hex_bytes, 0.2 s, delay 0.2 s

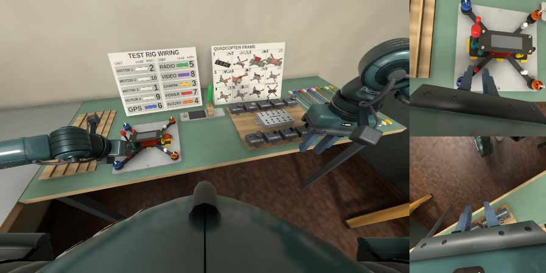R 284 291 222, 0 100 0, -99 0 16, 28. L -299 413 298, -3 86 52, 100 0 5, 22. Base. Head 0 48. Camera 478, 0 74 67, 100 0 0

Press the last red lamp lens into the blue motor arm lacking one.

800800800800800800BE37FC83866A80C54C7E5755800800800800800
